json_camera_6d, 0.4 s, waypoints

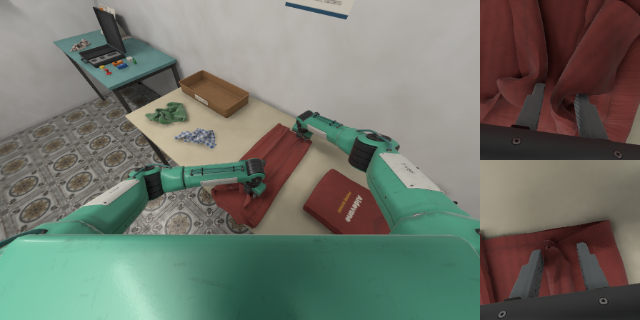R 377 -138 984, 25 30 92, 75 54 -38, 40. L 53 157 771, -1 57 82, 75 54 -37, 36. Base. Head 0 55. Camera 1560, 0 -57 -82
{"right": {"position": [0.377, -0.138, 0.984], "rotation": [0.609, -0.788, 0.089, 0.753, 0.540, -0.376], "gripper": 0.040}, "left": {"position": [0.053, 0.157, 0.771], "rotation": [0.657, -0.616, 0.435, 0.754, 0.543, -0.370], "gripper": 0.036}, "base": [0.000, 0.000, 0.000], "head": [0.001, 0.958]}

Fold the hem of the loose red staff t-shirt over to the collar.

{"right": {"position": [0.369, -0.154, 0.924], "rotation": [0.596, -0.796, 0.102, 0.765, 0.526, -0.372], "gripper": 0.040}, "left": {"position": [0.027, 0.104, 0.724], "rotation": [0.643, -0.626, 0.441, 0.765, 0.532, -0.362], "gripper": 0.036}, "base": [0.000, 0.000, 0.000], "head": [0.001, 0.957]}
